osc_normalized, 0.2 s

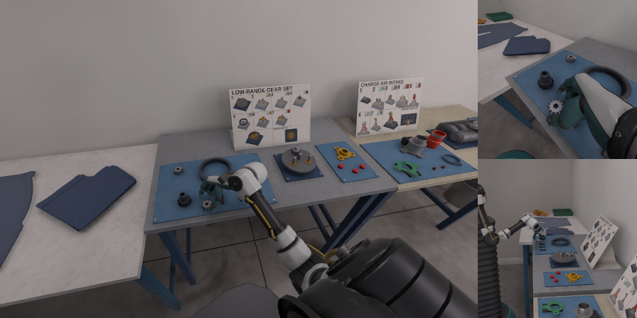R 468 -171 41, -5 57 -82, 100 10 0, 34, tips 15 13 124, 15 81 126, 6 43 74, -10 40 66, -21 39 60. Base. Head -33 43. Camera 66 -49 640, 61 -40 -69, -54 -84 0

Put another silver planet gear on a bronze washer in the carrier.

[0.007, -0.010, -0.065, 0.000, 0.000, 0.000, 0.29, 0.000, 0.000, 0.000, 0.000, 0.000, 0.000, 0.000, 0.000, 0.000, 0.000, 0.000, 0.000, 0.000, 0.000, 0.000, 0.000, 0.000, 0.000, 0.000, 0.000]
